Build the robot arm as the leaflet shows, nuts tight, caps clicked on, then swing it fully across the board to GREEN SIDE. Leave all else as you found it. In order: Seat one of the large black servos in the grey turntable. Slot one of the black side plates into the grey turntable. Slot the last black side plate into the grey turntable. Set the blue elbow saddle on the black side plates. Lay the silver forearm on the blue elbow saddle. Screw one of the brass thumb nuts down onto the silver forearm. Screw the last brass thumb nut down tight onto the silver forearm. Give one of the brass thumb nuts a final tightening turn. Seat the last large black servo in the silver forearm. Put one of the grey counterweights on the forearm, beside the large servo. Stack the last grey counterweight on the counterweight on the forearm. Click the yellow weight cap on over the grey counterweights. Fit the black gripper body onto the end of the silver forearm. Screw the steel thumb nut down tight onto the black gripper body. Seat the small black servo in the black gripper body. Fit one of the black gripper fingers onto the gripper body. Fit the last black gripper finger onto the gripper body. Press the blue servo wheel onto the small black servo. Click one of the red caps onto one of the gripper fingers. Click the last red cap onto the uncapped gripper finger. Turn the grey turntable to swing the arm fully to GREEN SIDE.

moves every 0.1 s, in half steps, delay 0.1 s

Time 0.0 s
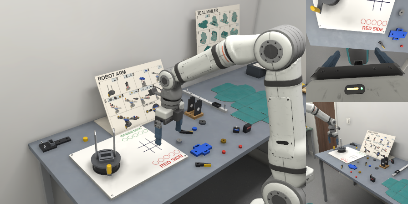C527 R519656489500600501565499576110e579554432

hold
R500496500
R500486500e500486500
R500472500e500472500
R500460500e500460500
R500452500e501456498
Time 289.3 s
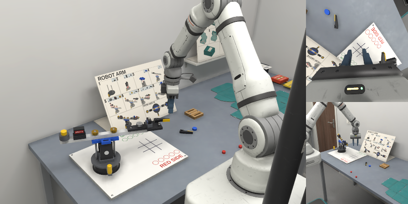C527 R526663550499600500500500400032e554539491

R552580580502526501500
R554580581502524501500
R547584573501520498500
R537586555501516498500
R522578534503510499500
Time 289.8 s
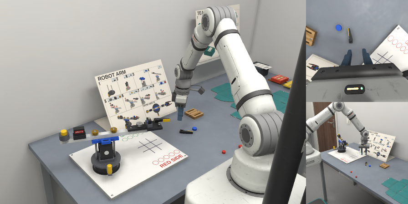C527 R540685572499600500478500402032e558558511

R510560515
R502536504
R500514500500500500500
R500502500
hold
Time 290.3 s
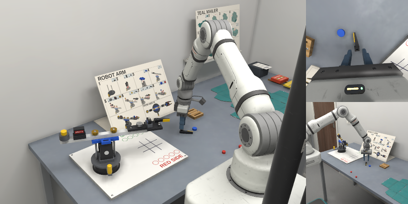C527 R543698576500600500474500403032e558569517

hold
hold
R498516499502502501500
R497532501
R500538500
R499532502
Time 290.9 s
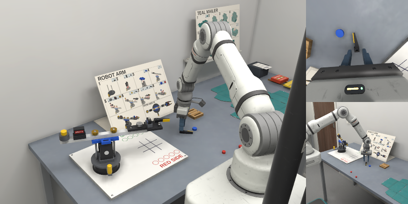C527 R543702576499600501473501404032e558571518

R500516500
hold
hold
R501500498
R500500500500500500468
R500500500
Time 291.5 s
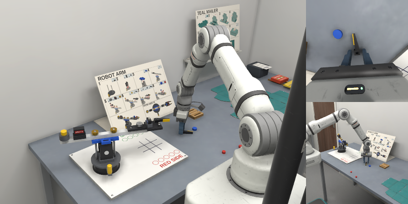C527 R543706576499600501473501404032e558574520

hold
hold
hold
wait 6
R500498500
R500494500
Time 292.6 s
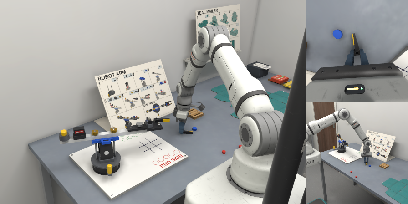C527 R543706576499600501473501404017e558574520

R500478500
R500460500500498500500
R501430498500494500500
R499404497500490500500
R496388488500488500500
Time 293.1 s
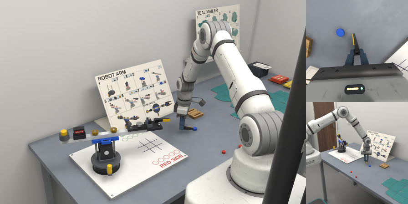C527 R543697576499600501475501403017e558568517

R488384477500484500500
R479388462500480500500
R470394445498480499500
R463408426498478499500
R457424416500478500500
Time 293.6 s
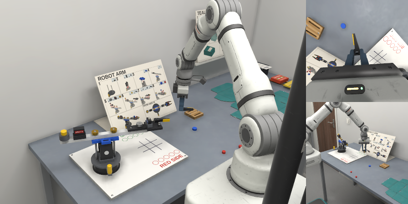C527 R539668568499600502490502401017e559546502

R452442406500478500500
R448454396498478499500
R446462393498478499500
R446466393500478500500
R446468393499480502500
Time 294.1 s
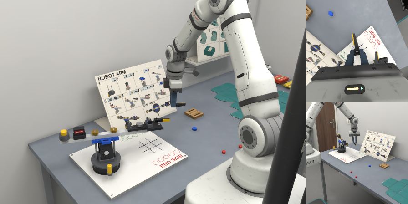C527 R526652543500600502511502401017e556531480

R446474395499482502500
R453494408498486499500
R461516425498490499500
R476530455497494501500
R491534483
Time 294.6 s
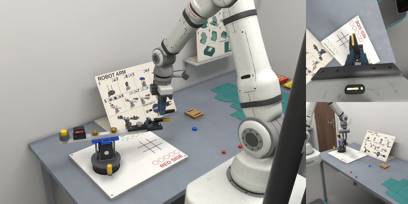C527 R513649518500600502525502403017e553524465

R499524497
hold
hold
hold
hold
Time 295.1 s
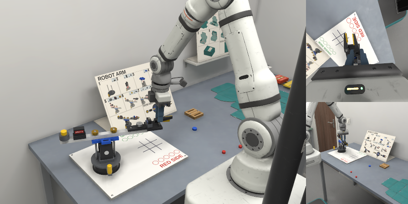C527 R511654515499600501527501404017e551526467

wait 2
R500502500
R500506500502500501500
R500510500
R501514498
R501520498
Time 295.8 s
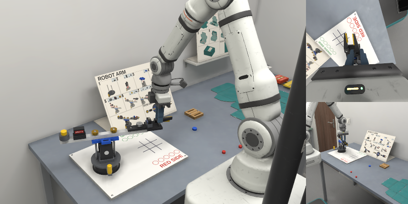C527 R511655516498600502527502404017e550526467

R500522500
R500522500
R500518500
hold
hold
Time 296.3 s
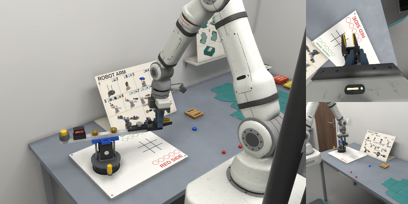C527 R511660516498600502527502404017e548528470

R500500500
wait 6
R500500500500500500515
hold
hold
hold
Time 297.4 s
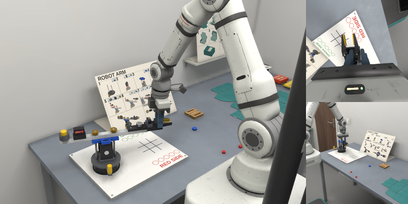C527 R511660516498600502527502404026e548528470

R500500500
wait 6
R500498500
R500486500
R500470500
R502446504500494500500
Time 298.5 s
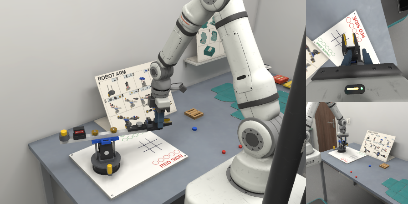C527 R511659516499600502527502404032e548528470

R508422510500486500500
R523432532500478500500
R544472562500470500500
R557518583498462499500
R559546587501456498500
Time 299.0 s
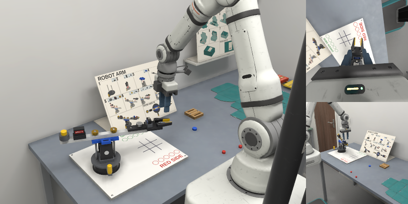C527 R518646525498600502544502410032e556523466

R560560583501452498500
R561562581501450498500
R559564585500448500500
R559564585502448501500
R560562583503448499500
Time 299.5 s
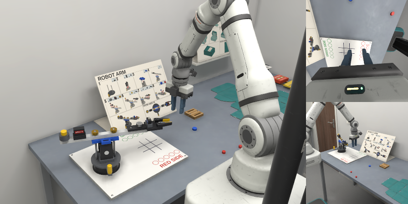C527 R534662547498600500579501439032e558533486

R558562582503448499500
R558564582501448498500
R559564585501452498500
R559562585502456501500
R558564582502458501500
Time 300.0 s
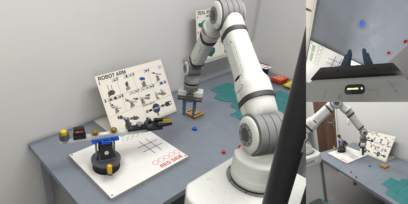C527 R550678569499600500598501480032e563549505

R551568570503464499500
R538574553501472498500
R521568531501482498500
R508554514502492501500
R501532503502496501500
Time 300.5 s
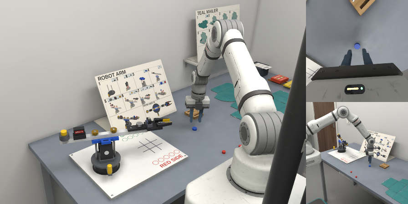C527 R560696583499600500600501506032e569569519

R501514498
hold
hold
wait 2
R497516501501502498505
R497530501
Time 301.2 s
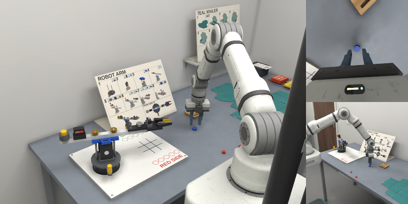C527 R561699583499600500600501507032e569572521

R500536500499502497500
R502528501
R500516500
hold
hold
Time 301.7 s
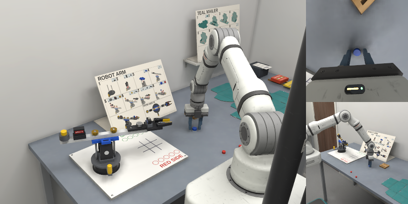C527 R560706583500600500600500506037e568577523

hold
hold
R501500498500500500463
hold
R500498500
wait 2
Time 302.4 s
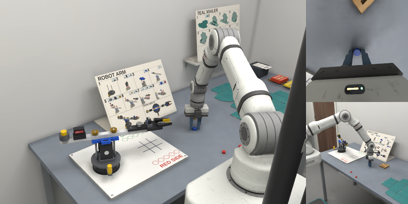C527 R560706583500600501600500506024e568577523

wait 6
R500498500
R500494500
R500480500
R499464497
R496434495500498500500
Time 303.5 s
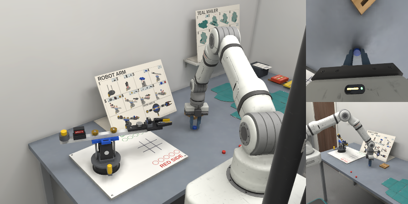C527 R560703584500600501600500506023e568576522

R492410490500496500500
R479396476500494500500
R465396458500494500500
R449408441498494499500
R437424427497494501500
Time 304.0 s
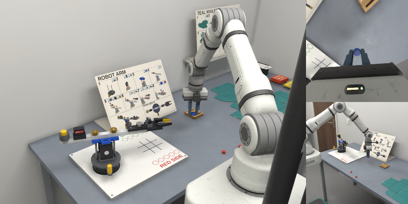C527 R555679577500600502599500510023e567557512

R429440420499494502500
R427446416500492500500
R425448415498492499500
R425448415497492501500
R425450415499492502500
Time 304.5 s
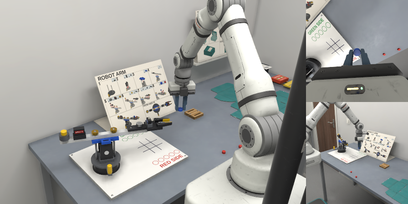C527 R535663556500600501599499517023e558540495

R426450413499494502500
R426450413499494502500
R425448415499492502500
R424448417
R426454418498494499500
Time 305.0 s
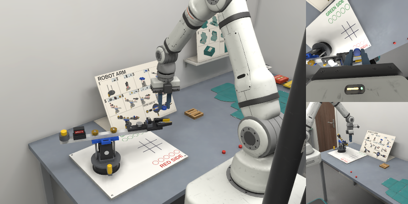C527 R515650533499600501597500523023e553529476

R433476425
R445500436499496502500
R466522463499498502500
R487530487
R498522499
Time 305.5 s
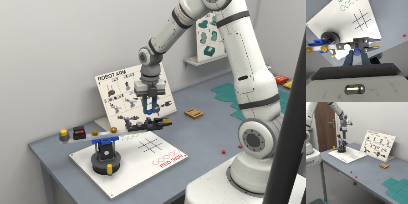C527 R501648517500600501597500526023e548526466

R502508501
hold
hold
hold
R500504500
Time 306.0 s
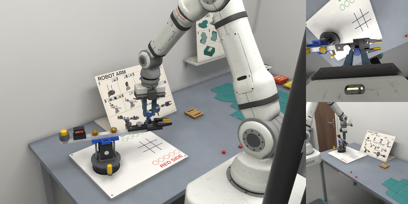C527 R501650518499600501597501526023e547527467

R501508498
R503512499
R502512501
R500510500
R500510500501500498500
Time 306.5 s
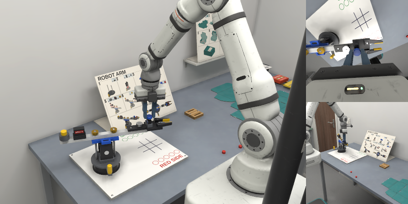C527 R501652518499600501597501526023e546528468

R500516500
R500514500
R501516498
R501520498498500499500
hold
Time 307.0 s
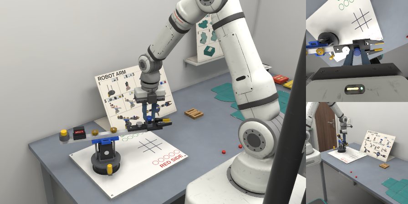C527 R501654518500600502596500526023e545528469

hold
hold
R501504498
R501496498
R500494500
hold
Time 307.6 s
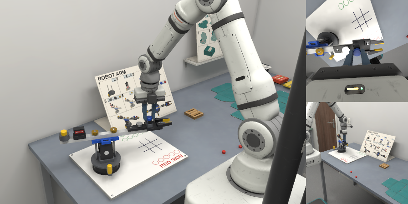C527 R501654518500600501596500526023e545529469

R502496501
hold
hold
R501504498
R501508498
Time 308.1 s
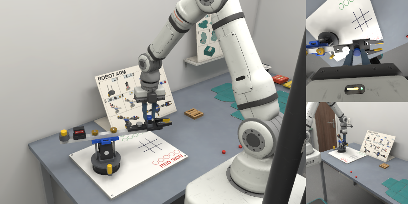C527 R501653518500600501596500526023e546528469

hold
hold
hold
R500502500500500500510
R500502500500500500508
hold
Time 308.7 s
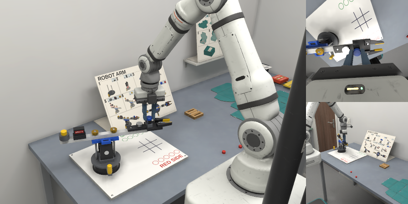C527 R501654517500600501596500526025e545529469

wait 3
R500498500
hold
hold
R500498500
R500486500
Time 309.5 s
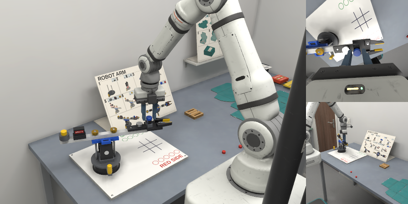C527 R501654517500600501596500526031e545529469

R500468500
R514452504
R538440507
R567458512500498500500
R594500519
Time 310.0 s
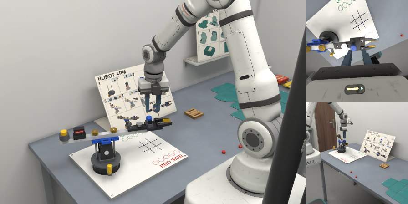C527 R507643519500600501596500526031e551525465

R608538523498498499500
R611550525498498499500
R610550522500496500500
R610550522
R610550522
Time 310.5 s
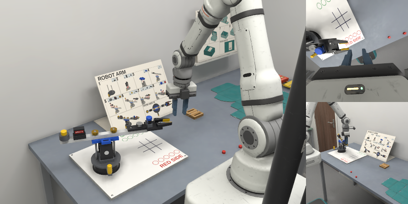C527 R535653524499600500596501529031e561523469

R612552523501496498500
R612550523
R610550522500496500500
R609552524
R608556523501498498500
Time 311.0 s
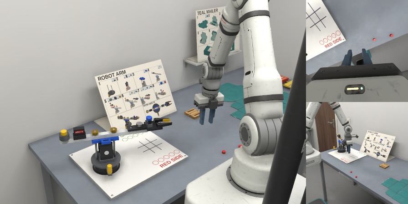C527 R565667530499600500595501532031e571528481

R599568522501498498500
R582586519501496498500
R559598515
R533598508
R512584503
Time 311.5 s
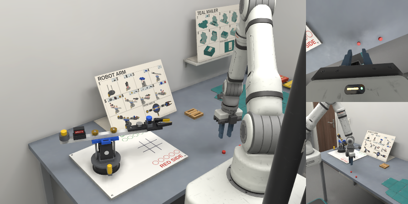C527 R586688535499600500594501534031e584540499

R504562500
R502536501
hold
hold
hold
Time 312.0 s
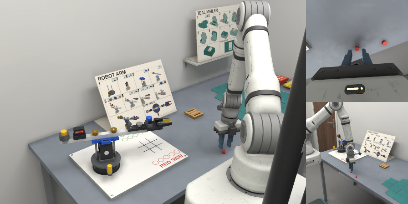C527 R587699535500600500594500534031e585551509

hold
hold
R499516497
R499534497501498498500
R500538500
R499530502
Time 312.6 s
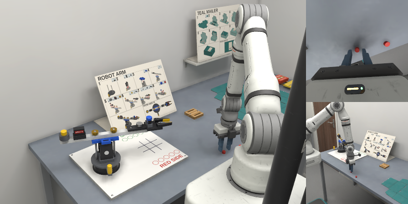C527 R587704534500600501594499534031e585554511

R500516500
hold
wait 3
R500500500500500500469
hold
hold
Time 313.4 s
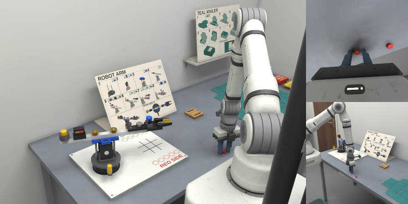C527 R587707534500600501594499534031e585557513

hold
hold
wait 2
R500498500
hold
hold
